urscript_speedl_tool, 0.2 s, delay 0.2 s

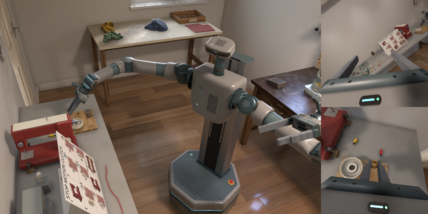R -562 1072 1392, -58 78 -24, -40 -1 92, 22. L 412 636 713, -96 22 -18, -8 40 91, 128. Base. Camera 1149, 2 59 81, 100 -3 0

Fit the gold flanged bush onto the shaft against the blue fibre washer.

speedl(in_tool([0.015, -0.085, -0.055, -0.07, 0.41, -0.59]), a=5) # right
rq_move(255) # right
speedl(in_tool([0.000, 0.000, 0.000, 0.00, 0.00, 0.00]), a=5) # left
rq_move(0) # left
set_base([0.000, 0.000, 0.00])
